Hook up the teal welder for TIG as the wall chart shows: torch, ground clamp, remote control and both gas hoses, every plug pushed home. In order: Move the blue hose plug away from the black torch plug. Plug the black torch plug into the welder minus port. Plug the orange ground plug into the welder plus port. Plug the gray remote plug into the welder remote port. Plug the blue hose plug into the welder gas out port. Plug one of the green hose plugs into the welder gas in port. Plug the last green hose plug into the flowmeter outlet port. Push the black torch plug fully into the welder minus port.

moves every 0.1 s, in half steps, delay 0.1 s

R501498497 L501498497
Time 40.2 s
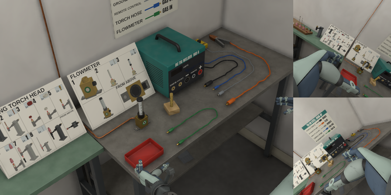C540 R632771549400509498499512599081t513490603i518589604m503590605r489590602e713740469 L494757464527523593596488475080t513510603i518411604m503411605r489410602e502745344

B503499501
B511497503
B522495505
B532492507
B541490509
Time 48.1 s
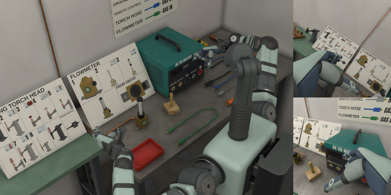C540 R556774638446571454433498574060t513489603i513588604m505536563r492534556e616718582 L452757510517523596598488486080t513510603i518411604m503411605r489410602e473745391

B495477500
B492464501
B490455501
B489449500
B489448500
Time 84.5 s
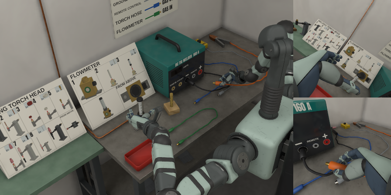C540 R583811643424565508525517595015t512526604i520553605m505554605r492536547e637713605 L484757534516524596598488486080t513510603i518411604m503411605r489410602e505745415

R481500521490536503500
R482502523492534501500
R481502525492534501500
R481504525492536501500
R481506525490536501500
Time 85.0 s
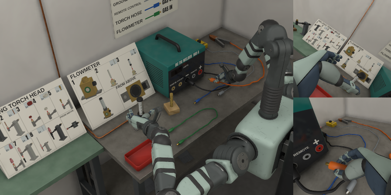C540 R578812651429566527554525580015t512526604i520553605m505554605r492536547e619711603 L484757534516523596598488486080t513510603i518411604m503411605r489410602e505745415

R479506526490534501500
R481504525492532502500
R482504523494528502500
R482502523496518499500
R482500523
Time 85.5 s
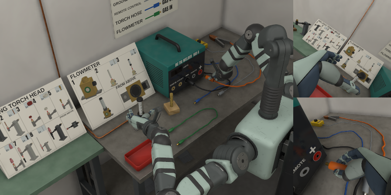C540 R572814659438567540572531562015t512526604i520553605m505554605r492536547e607715602 L484757534516523596598488486080t513510603i518411604m503411605r489410602e505745415

R490500514500502500500
hold
hold
hold
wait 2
R504498501
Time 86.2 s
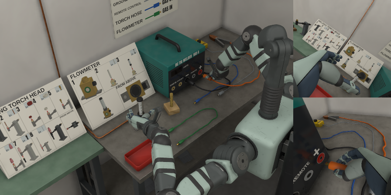C540 R571814661438567540573531561015t512526604i520553605m505554605r492536547e606716602 L484757534516523596598488486080t513510603i518411604m503411605r489410602e505745415

hold
hold
hold
R496498508501506502500
R492498515503510503500t505524491m499487494
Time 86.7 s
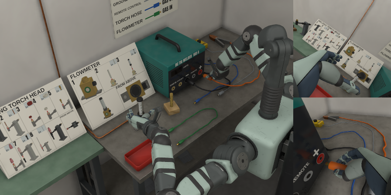C540 R571814662438567541574531560015t512526604i520553605m505554605r492536547e606717603 L484757534516523596598488486080t513510603i518411604m503411605r489410602e505745415

R491498518503508503500
R493496517503508503500
R495498512
R497502505
R499502503
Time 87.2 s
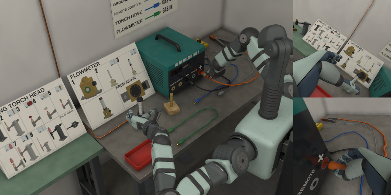C540 R569814666440565546576531556015t513526604i520553605m504554605r492536547e603719603 L484757534516523596598488486080t513510603i518411604m503411605r489410602e505745415

R499500503
R499498503
R499498503
hold
R502498499500502500500
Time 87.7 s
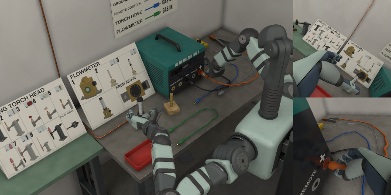C540 R568814667440565546576531557015t513526604i520553605m504554605r492536547e603720603 L484757534516523596598488486080t513510603i518411604m503411605r489410602e505745415

hold
hold
R501498504500498500500
R499498504
R497498505
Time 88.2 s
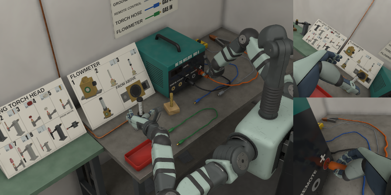C540 R568814667440565546576531557015t512526604i520553605m504554605r492536547e603720603 L484757534516523596598488486080t513510603i518411604m503411605r489410602e505745415

R495498504500502500500
R493498504500504500500
R492500507501504502500
R492500507501504502500
R494498506500504500500
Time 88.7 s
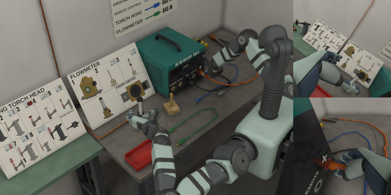C540 R567814668441565548578531554015t511526604i520553605m504554605r492536547e601721603 L484757534516523596598488486080t513510603i518411604m503411605r489410602e505745415

R494496508500504500500
R492496509501506502500
R490498507
R487498506503504501500
R487498506503504501500
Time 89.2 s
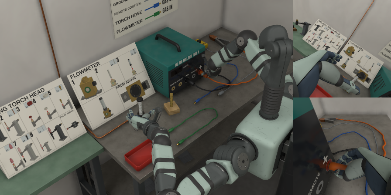C540 R567814669443566550580530551015t510526604i520552605m504554605r492536547e599722602 L484756533516523596598488486080t513510603i518411604m503411605r489410602e505745415

R486500509501504502500
R487500511
R489498512501502502500
R487498512
R487496512503502501500t509523491m501486494
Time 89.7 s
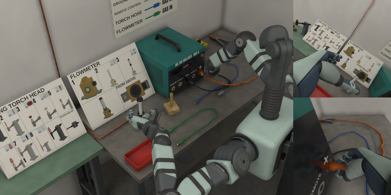C540 R566814669445566551582530548014t508527604i520552605m504555605r492536547e598723602 L484756533516523596598488486080t513510603i518411604m503411605r489410602e505745415

R485496511
R485500511501502502500t507524490
hold
hold
hold
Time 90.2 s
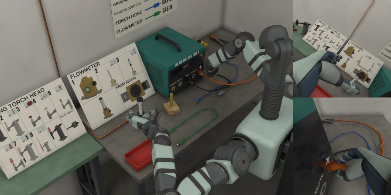C540 R566813670446566552583530547014t508527604i520552605m505555605r492536547e597723602 L484756533516523596598488486080t513510603i518411604m503411605r489410602e505745415

hold
R493498504503494503500
R498500501503490503500
R503500497501488502500
R506500494501488502500
R506500494500492500500
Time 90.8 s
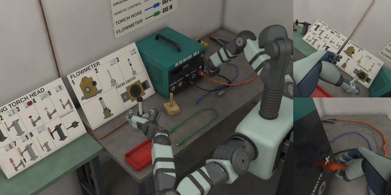C540 R566814670443565550580530552015t509527604i520552605m505555605r492536547e599722603 L484757534516524596598488486080t513510603i518411604m503411605r489410602e505745415

hold
hold
R503498497t504519493i498490497m499490496
R501500497t501507498i499497499m500496499
R501500497t500499500i500501500m501500500
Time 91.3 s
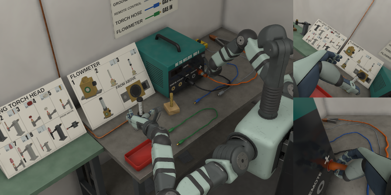C540 R566814669441565548578530555016t510526604i520553605m505555606r492536547e601721603 L484757534516523596598488486080t513510603i518411604m503411605r489410602e505745415

Rm500501500
Rt500499500
Ri500501500m500501500
Rt500497500i500502500m500503500
Rt501493500i500507500m500506499r500499502
R502498499i499507499r500499504
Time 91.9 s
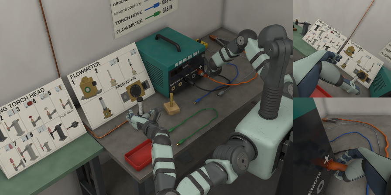C540 R566814669441565547578530555025t510522604i520558606m506560606r492536547e601721603 L484757534516523596598488486080t513510603i518411604m503411605r489410602e505745415

Rt502496500i499504500m500502500r500499505
R504494499i500501500m500499500r500499505
R510480491i500499500r500499504
R517462482r500499503
R527452473
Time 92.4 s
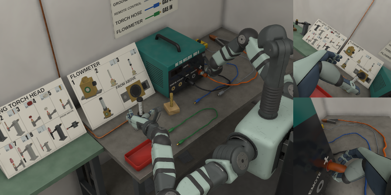C540 R568810667441565547578530555031t512518604i520561605m506561605r492534554e603717602 L484757534516523596598488486080t513510603i518411604m503411605r489410602e505745415

R535450466r500500501
R531456467
R523468474
R514484485
R505494496
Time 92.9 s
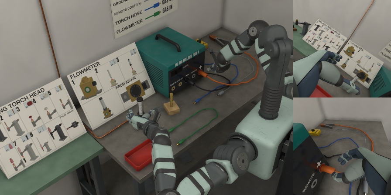C540 R574800659441565547578531555031t512518604i520561605m506561605r492534555e611707597 L484757534516523596598488486080t513510603i518411604m503411605r489410602e505745415

hold
hold
hold
Rt500497501i499504501m499497498
Rt500489502i498513502m499486489
Rt500479500i496522500m499479476
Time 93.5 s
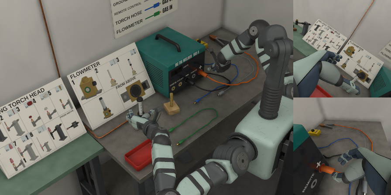C540 R574800660441565547578531555033t512516605i519564606m505559604r492534555e611707597 L484757534516523596598488486080t513510603i518411604m503411605r489410602e505745415

Rt500477498i495522497m500481464
Rt500483497i495515497
Ri497507498m501499485
Rt501496499m501500493
hold
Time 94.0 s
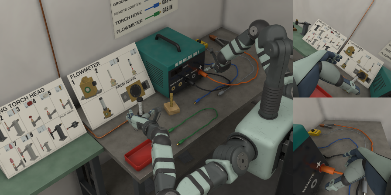C540 R574800660441565547578531555060t512491603i513589604m505538565r492534555e611707597 L484757534516523596598488486080t513510603i518411604m503411605r489410602e505745415

Rm500499498
hold
hold
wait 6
R508500498503490501500t500509502i500492502
R511504496504480501500t500512502i500488502
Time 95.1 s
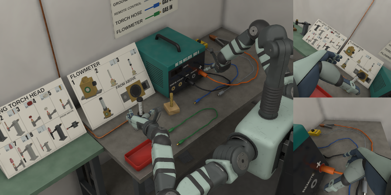C540 R574800659439565546576530558058t513491603i513587604m505537562r492534555e612707598 L484757534516523596598488486080t513510603i518411604m503411605r489410602e505745415

R516506497506474498500t500514501i500487501
R520506496508468498500t500512500i500488500
R519508494508464499500t500510500i500490500
R520508496508462499500t500509500i500490500
R520506496510464497500t500510500i500489500
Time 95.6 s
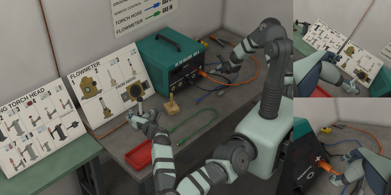C540 R578803658428563530555525580030t513510605i513568606m505537562r492534555e626708601 L484757534516523596598488486080t513510603i518411604m503411605r489410602e505745415

R519508494510464497500t500510500i500495500
R517508495508462498500t500504500i500495500
R517508495508462498500t500502500
R518506496508462499500t500502499i500496499
R517508495508462499500t500511498i501489498m500500499r500500499
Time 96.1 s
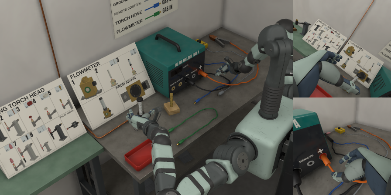C540 R582805656423563508524517595017t513518605i513559605m505537562r492534555e642713604 L484757534516523596598488486080t513510603i518411604m503411605r489410602e505745415

R517508493510462497500t500501500i500498500m500500501r500500501
R517508493510462497500t500507499i500494499m500500499r500500499
R515508493508462498500t499496501i499505501m500500501r500500501
R515508493508462498500
R515508493508464498500
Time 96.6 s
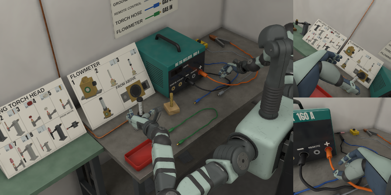C540 R586808653425565486489509599013t513521604i513557605m505537563r492534555e649719606 L484757534516523596598488486080t513510603i518411604m503411605r489410602e505745415

R515508493508464498500t500498500
R515506493508464499500
R515508493508464498500
R514508491506464498500
R512508492506464498500
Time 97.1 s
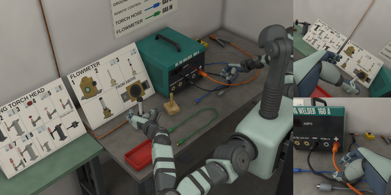C540 R590810651435568466456502590016t512520604i513558606m505537563r492534556e651725609 L484757534516523596598488486080t513510603i518411604m503411605r489410602e505745415

R512508492508466498500
R510506493508468498500
R509504495504474499500
R507502496503482501500
R505500496503492501500
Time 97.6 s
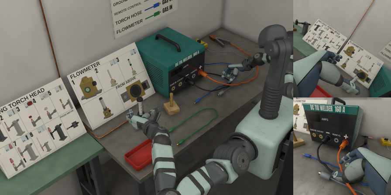C540 R593812650446571454434498575016t512520604i513558606m505537563r492534556e652732611 L484757534516524596598488486080t513510603i518411604m503411605r489410602e505745415

R501498497502498499500
hold
hold
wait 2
R501498496
R499498496
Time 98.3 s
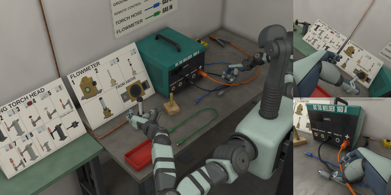C540 R593813650447571454433498574016t512520604i513558606m505537563r492534556e652731611 L484757534516523596598488486080t513510603i518411604m503411605r489410602e505745415

hold
hold
hold
R490514482500502500500
R480530469498504501500
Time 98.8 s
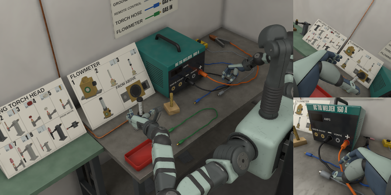C540 R592814648446571454433498575016t512520604i513558606m505537563r492534556e651732611 L484757534516524596598488486080t513510603i518411604m503411605r489410602e505745415

R476540464498504501500
R476542465500504500500
R486540475
R495534485501502502500
R503522489
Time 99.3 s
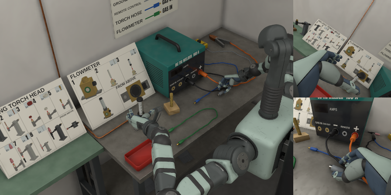C540 R587825641445570456436498577016t512519604i513559606m505537563r492534556e649737613 L484757534516524596598488486080t513510603i518411604m503411605r489410602e505745415

R508510487
R504508492
R500510500
hold
R500502500
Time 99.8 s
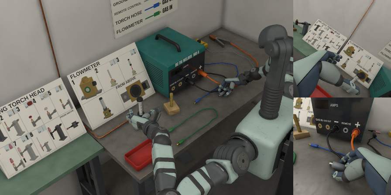C540 R588827640444570456436497577016t514519605i513559606m505537563r492534556e649739614 L484756534516523596598488486080t513510603i518411604m503411605r489410602e505745415

R499502498
Rt498501500
Rt498503500i500497500
R498500501t498506500i500494500
R496498501i500494500
Rt498506500i500494500
R500498500t499505500i501494500
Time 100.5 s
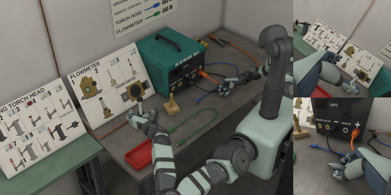C540 R587827641444570456436498577010t514523605i513553606m505537563r492534556e649739614 L484757534516523596598488486080t513510603i518411604m503411605r489410602e505745415

Rt499506500i501493500
Rt499506498i501493498m500500499
Rt500514496i502486495m500500497r500500498
Rt500520494i503481493
Rt500514496i502487496m500500497r500500497
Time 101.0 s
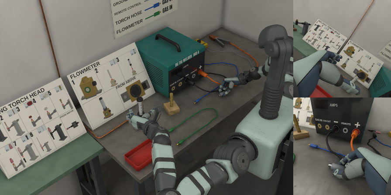C540 R587827641444570456436498577007t514524605i513550606m505537562r492534555e649739614 L484757534516523596598488486080t513510603i518411604m503411605r489410602e505745415

Rt500512497i502489497m500500497
Rr500500498
Rm500500497r500500498
Rr500500498
R499496498m500500497r500500498
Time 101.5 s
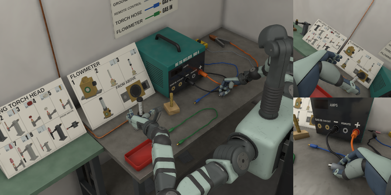C540 R587827641444570456436498577006t514525605i513550607m505537557r492534551e649739614 L484757534516523596598488486080t513510603i518411604m503411605r489410602e505745415

R496476493
R488456487500502500500m500500498r500501498
R472444477498510501500
R459442469496520499500
R452450469494528500500
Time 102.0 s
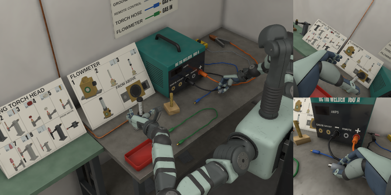C540 R582818638442570458440499580006t513525605i513550607m505537554r492535548e646727611 L484757534516523596598488486080t513510603i518411604m503411605r489410602e505745415

R452464473492532501500r500501499
R459482484492534501500
R467494494492534501500
R470498497492534502500
R470500497492536502500
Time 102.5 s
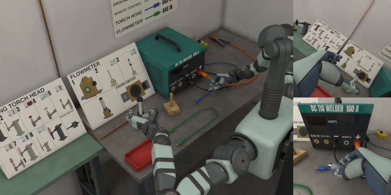C540 R570811634431567473468506595006t513525605i513550607m505537554r492536548e640720608 L484757534516523596598488486080t513510603i518411604m503411605r489410602e505745415

R472500498492534501500
R475500500492534501500
R478500503492536501500
R483500507492536501500
R489500512492534501500t501513497i502487496m500501499
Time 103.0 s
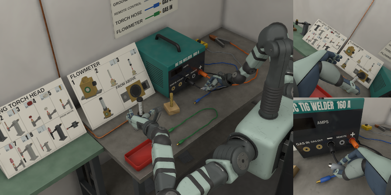C540 R563811635425565492501514599006t513525605i513550607m505537554r492536547e629716607 L484757534516523596598488486080t513510603i518411604m503411605r489410602e505745415

R493502513492534501500t501512497i502488496
R494500514492536501500
R493500517492536501500t501513496i501486495
R493502517492534501500t501515495i501484494
R495502516492536502500t502514496i502486495
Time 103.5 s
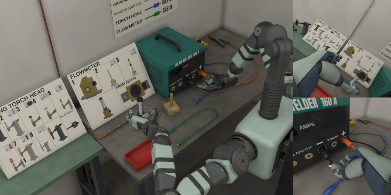C540 R560812640425565512533521592007t513525605i513550606m505538553r492536547e615714604 L484757534516523596598488486080t513510603i518411604m503411605r489410602e505745415

R497502518492536502500t501512497i502488496r500501499
R501502523492536501500t501513497
R504504526492536501500t501512497
R507506529492536501500r500500501
R509504529494532500500
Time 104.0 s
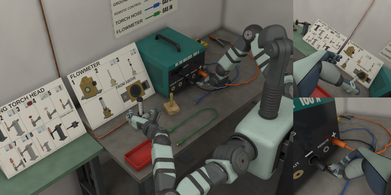C540 R560813647432566531561528574007t513525605i513550606m505538553r492537547e604716602 L484757534516523596598488486080t513510603i518411604m503411605r489410602e505745415

R507504527494526500500
R498504526496516501500
R489502525498508501500
R492498515
hold
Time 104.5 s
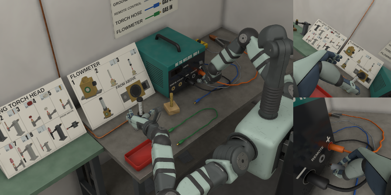C540 R560814655438567540573531561007t513525605i513550606m505538553r492537548e601719602 L484757534516523596598488486080t513510603i518411604m503411605r489410602e505745415

R502498499
hold
hold
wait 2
R504500501
hold
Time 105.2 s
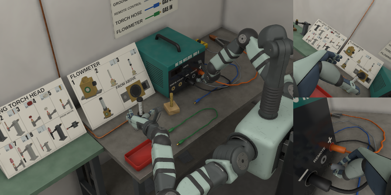C540 R560814656438567540573531561007t513525605i513550606m505538553r492537548e601719602 L484757534516523596598488486080t513510603i518411604m503411605r489410602e505745415

hold
hold
R497498509500506500500
R491496518497510499500
R490496520497512499500
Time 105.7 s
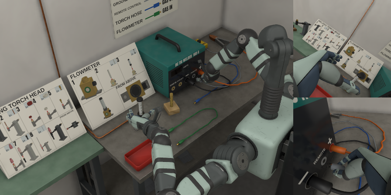C540 R559814658440568542575531558007t513525605i513550606m505538553r492537548e600721602 L484757534516523596598488486080t513510603i518411604m503411605r489410602e505745415

R491498518499510498500
R495500512500506500500
R500502506
R501502504
R499500504
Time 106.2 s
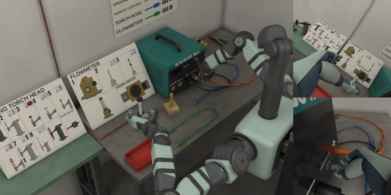C540 R557814661442569544578531554007t513525605i513550606m505538553r492537548e597723602 L484757534516523596598488486080t513510603i518411604m503411605r489410602e505745415

R497498503500504500500
R496498501500508500500
R496498501500506500500t503513496
Rt503515496i502486495
Rt504516495i503484494r500500499
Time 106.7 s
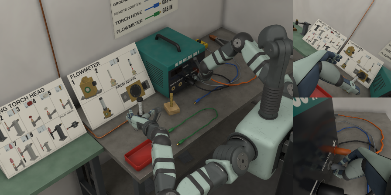C540 R557814662444569546581531551006t512526605i513551606m505538553r492537548e595724601 L484757534516523596598488486080t513510603i518411604m503411605r489410602e505745415

Rt503517494i503482493
Rt504522492i504478491
R497498503t504527490i505474488
R495498506501502502500t505527489i505473487
R493496504501506502500
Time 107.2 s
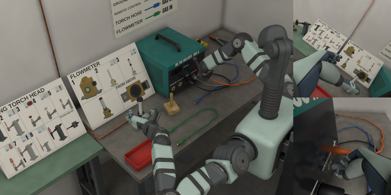C540 R556814662445569547581531550005t511526605i513550606m505538553r492536547e595724601 L484757534516523596598488486080t513510603i518411604m503411605r489410602e505745415

R491496505500508500500
R489498506502506499500
R487498506503506501500
R488498508
R490498509501504502500
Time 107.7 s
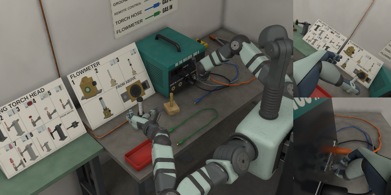C540 R556814662448569550584530545004t509528604i513551606m505538553r492536547e592726600 L484756533516523596598488486080t513510603i518411604m503411605r489410602e505745415

R491496511t509525490i505472487
R489494512501502502500
R487494511
R484494509503502503500
R483496507
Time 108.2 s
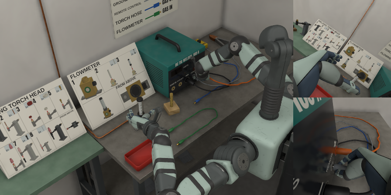C540 R555814663450570551585531542004t508529604i513552607m505538553r492536547e591727600 L484756533516523596598488486080t513510603i518411604m503411605r489410602e505745415

R484498509t512524490
R487500511
R490500514t507524490
R488498514501500502500
R487498512
